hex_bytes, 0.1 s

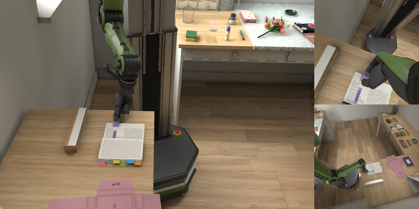R -134 799 980, -24 73 -64, 9 67 73, 8, tips 15 32 124, 15 67 126, 6 44 74, -10 40 66. Base. Camera 827, 2 60 80, 100 -3 0

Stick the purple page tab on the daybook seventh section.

7FD80880A7438517BEF208008008007FE7EC804800800800800800800800800800
